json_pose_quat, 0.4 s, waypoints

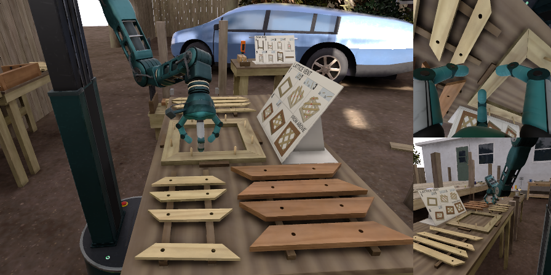R 373 -404 958, 0 1 -100, 2 100 1, 56, tips 0 -36 142, 32 18 141, -32 18 141. Base. Camera 340 -1089 1321, 7 89 -45, 100 -8 -1
{"arm": {"position": [0.373, -0.404, 0.958], "rotation": [0.000, -0.009, -1.000, -0.004], "gripper": 0.056, "thumb": [0.000, -0.036, 0.142], "index": [0.032, 0.018, 0.141], "middle": [-0.032, 0.018, 0.141]}, "base": [0.000, 0.000, 0.000]}

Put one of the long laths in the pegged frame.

{"arm": {"position": [0.331, -0.522, 0.938], "rotation": [0.001, -0.014, -1.000, 0.000], "gripper": 0.057, "thumb": [0.000, -0.037, 0.142], "index": [0.032, 0.018, 0.142], "middle": [-0.032, 0.018, 0.142]}}
